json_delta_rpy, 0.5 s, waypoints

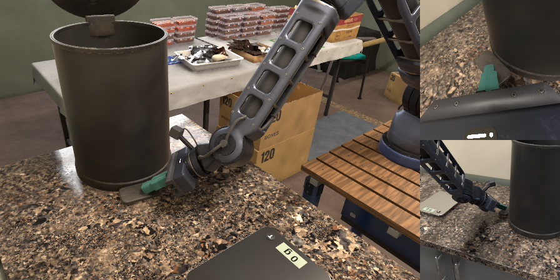R 371 783 30, 53 64 -55, 77 -63 0, 0. Camera -191 1058 537, 67 -54 -52, -61 -79 4

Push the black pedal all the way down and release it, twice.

{"arm": {"position": {"x": 0.7, "y": 0.5, "z": 24.4}, "rotation": {"roll": -0.2, "pitch": 0.2, "yaw": 0.0}}}
